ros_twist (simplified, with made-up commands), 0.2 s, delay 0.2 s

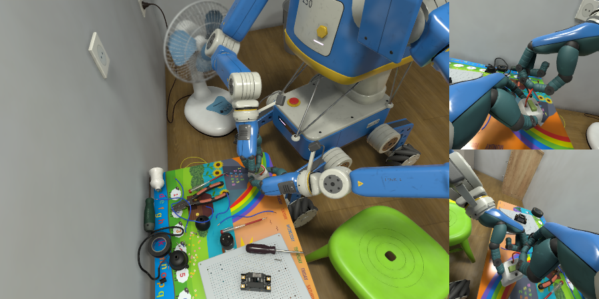R 393 164 303, -15 20 -97, 72 70 3, 0, tips 18 40 107, 19 51 109, 6 45 63. L 387 166 263, 3 -82 -57, -100 -4 0, 26, tips 15 -18 124, 15 -73 125, 6 -45 63. Base. Camera 609 566 950, -20 -60 -77, -90 43 -11

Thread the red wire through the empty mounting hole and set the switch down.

right_twist: {linear: {x: 0.003, y: -0.001, z: 0.003}, angular: {x: 0.00, y: 0.00, z: 0.00}}
right_gripper: {position: 0.000}
right_thumb: {thumb_x: 0.000, thumb_y: 0.000, thumb_z: 0.000}
right_index: {index_x: 0.000, index_y: 0.000, index_z: 0.000}
right_middle: {middle_x: 0.000, middle_y: 0.000, middle_z: 0.000}
left_twist: {linear: {x: 0.000, y: 0.000, z: 0.000}, angular: {x: 0.00, y: 0.00, z: 0.00}}
left_gripper: {position: 0.011}
left_thumb: {thumb_x: 0.000, thumb_y: 0.000, thumb_z: 0.000}
left_index: {index_x: 0.000, index_y: 0.000, index_z: 0.000}
left_middle: {middle_x: 0.000, middle_y: 0.000, middle_z: 0.000}
cmd_vel: {linear: {x: 0.000, y: 0.000}, angular: {z: 0.00}}
